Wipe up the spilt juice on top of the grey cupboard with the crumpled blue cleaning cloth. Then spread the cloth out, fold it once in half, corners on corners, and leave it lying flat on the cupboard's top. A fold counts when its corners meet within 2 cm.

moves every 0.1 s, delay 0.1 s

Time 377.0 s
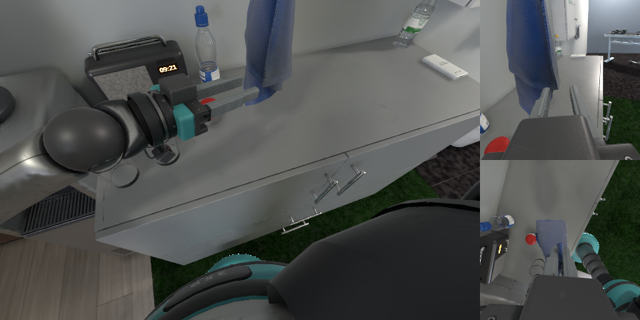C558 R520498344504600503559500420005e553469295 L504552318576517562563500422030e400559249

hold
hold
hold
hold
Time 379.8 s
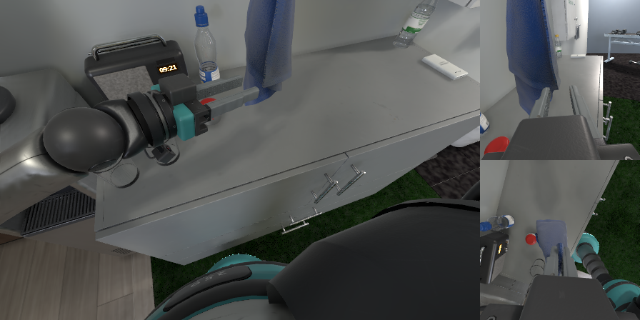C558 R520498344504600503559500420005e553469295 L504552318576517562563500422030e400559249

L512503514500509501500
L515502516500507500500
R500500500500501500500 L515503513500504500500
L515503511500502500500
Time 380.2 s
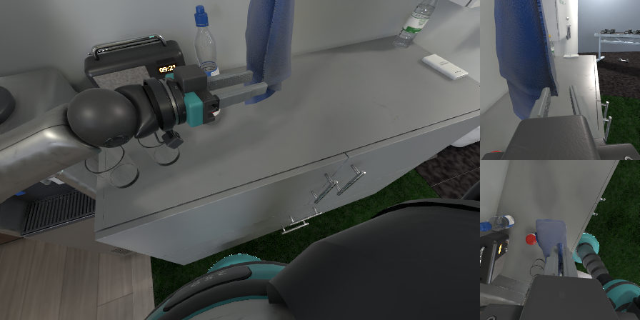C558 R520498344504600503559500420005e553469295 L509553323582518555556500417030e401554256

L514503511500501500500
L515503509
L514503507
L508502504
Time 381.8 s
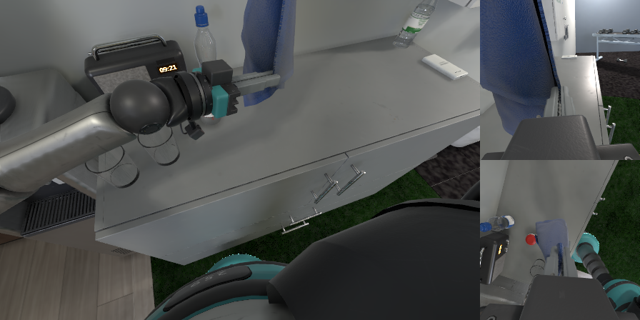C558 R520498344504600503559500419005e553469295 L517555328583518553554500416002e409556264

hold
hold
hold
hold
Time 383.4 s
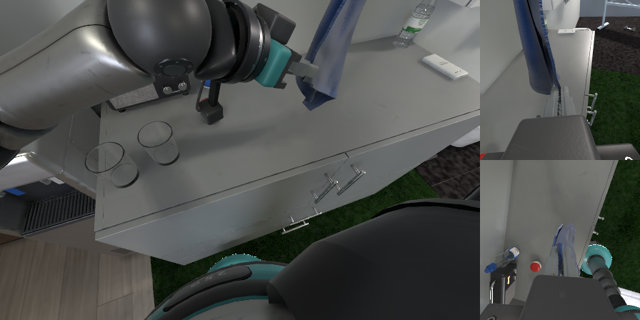C558 R557504352500599514546512412005e577477290 L529545318570549551559500419002e423541281

R541519505501507500500 L518485492493498509500
R540521504500506500500 L519486494492498509500
R537521503499506500500 L519487494493498509500
R533521502499506500500e514520500 L517488495494498508500
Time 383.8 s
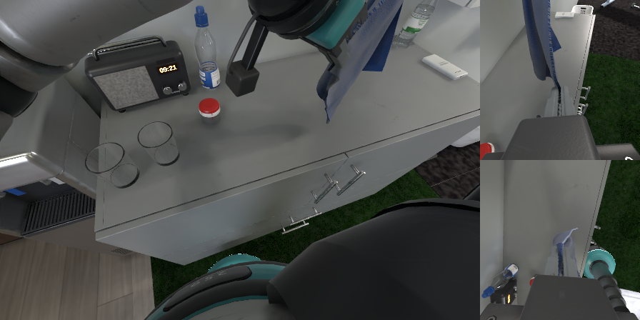C558 R575513355501599515537513408005e587486290 L537539315561564547561500421002e436527289

R529520502499505500500e511517500 L516489497494498507500
R526519501498504500500 L516490498495498506500
R525518500498504501500 L517490499495499506500
R524518499498505501500 L517490499495499505500
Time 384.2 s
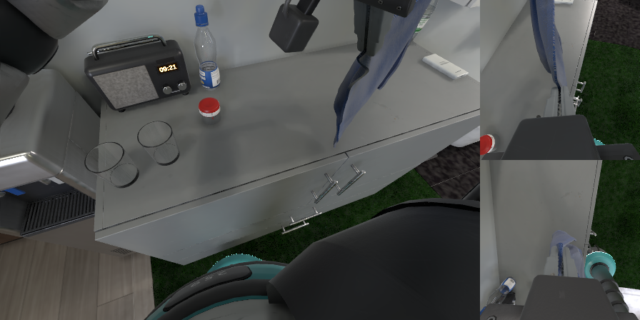C558 R587522355501599512531511406005e592493289 L544534314552574542563500423002e449516291

R522519499497505500500 L516491500496499505500
R518516499497504500500 L513493500497499504500e520481496
R513512499497502500500 L510495500497499503500e515483496
R507506499 L505497500e507489497
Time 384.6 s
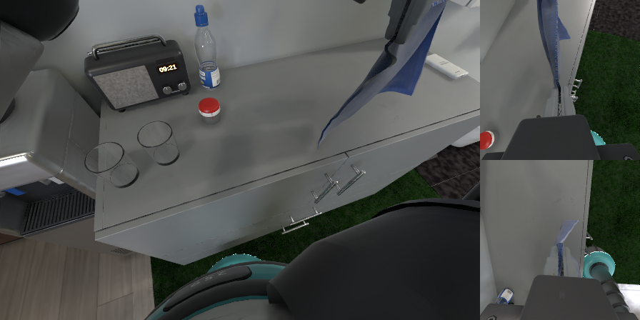C558 R596529355501600508525508404005e595497289 L551531313546580538564500423002e460508290

R502502500500501500500 Le502496499
hold
hold
R500500500
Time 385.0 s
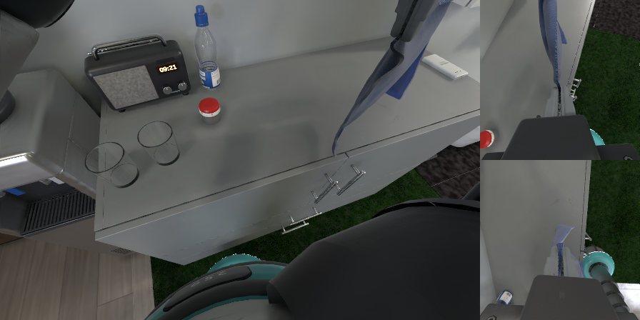C558 R597530355501600508525507403005e595498289 L552530314545581537564500423002e462506289

L500500500
hold
hold
hold
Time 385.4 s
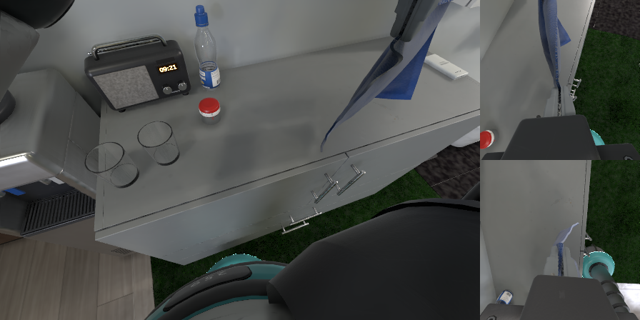C558 R597530355501600508525507403005e595498289 L552530314545581537564500423002e462506289

hold
hold
hold
hold
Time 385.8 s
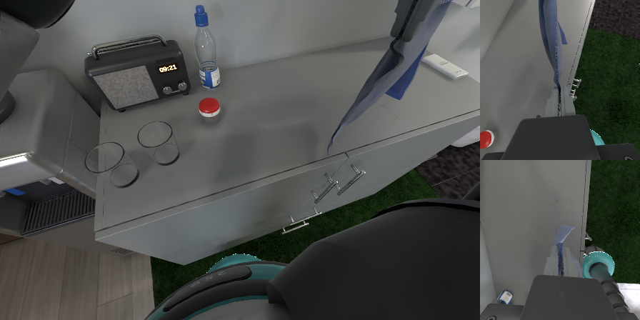C558 R597530355501600508525507403005e595498289 L552530314545581537564500423002e462506289

hold
hold
hold
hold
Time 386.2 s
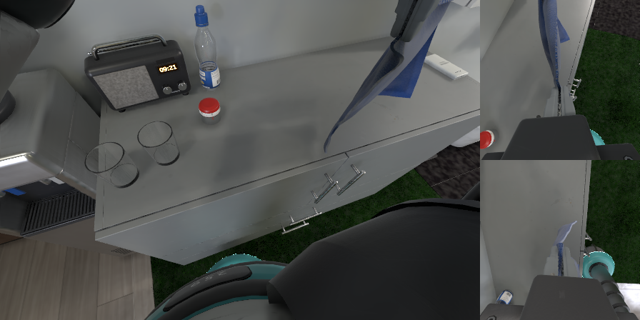C558 R597530355501600508525507403005e595498289 L552530314545581537564500423002e462506289

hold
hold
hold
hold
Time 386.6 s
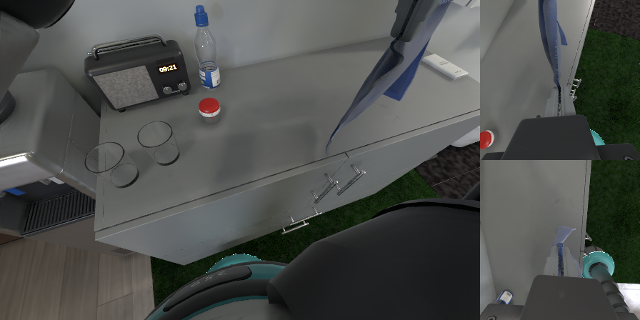C558 R597530355501600508525507403005e595498289 L552530314545581537564500423002e462506289

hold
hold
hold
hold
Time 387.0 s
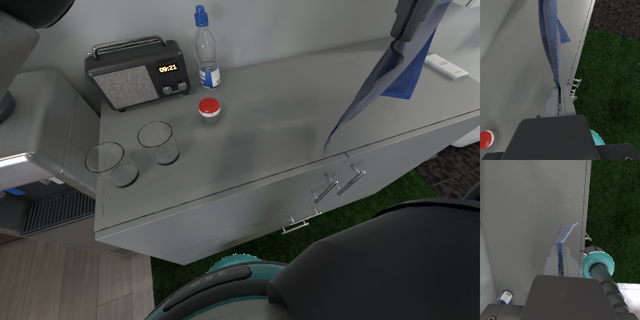C558 R597530355501600508525507403005e595498289 L552530314545581537564500423002e462506289

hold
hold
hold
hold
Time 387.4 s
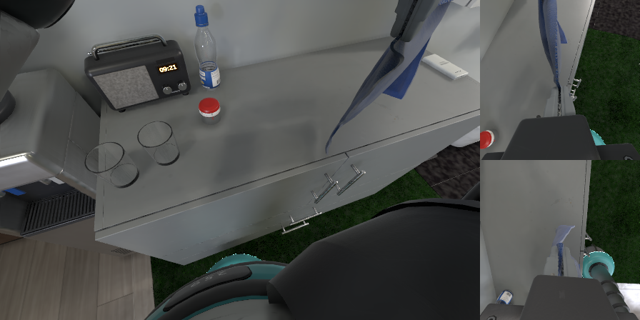C558 R597530355501600508525507403005e595498289 L552530314545581537564500423002e462506289

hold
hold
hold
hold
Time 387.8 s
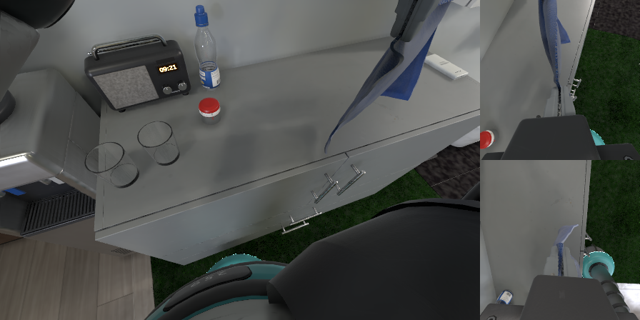C558 R597530355501600508525507403005e595498289 L552530314545581537564500423002e462506289

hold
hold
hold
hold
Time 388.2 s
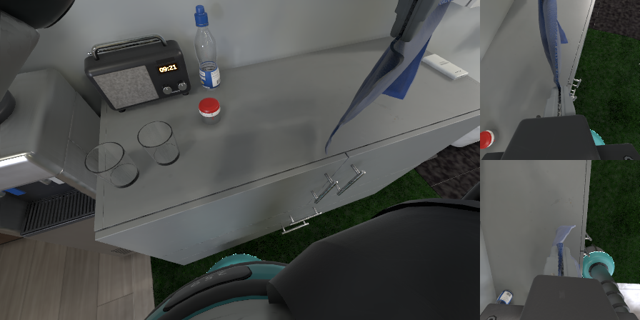C558 R597530355501600508525507403005e595498289 L552530314545581537564500423002e462506289

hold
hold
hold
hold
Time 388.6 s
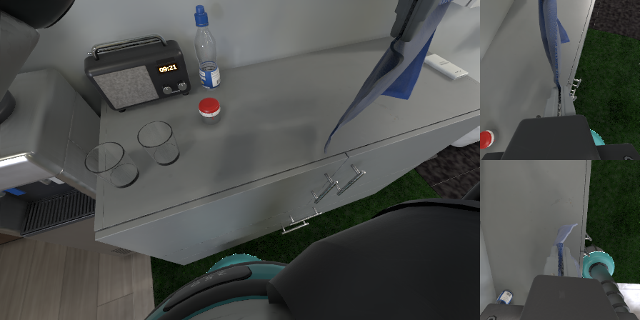C558 R597530355501600508525507403005e595498289 L552530314545581537564500423002e462506289

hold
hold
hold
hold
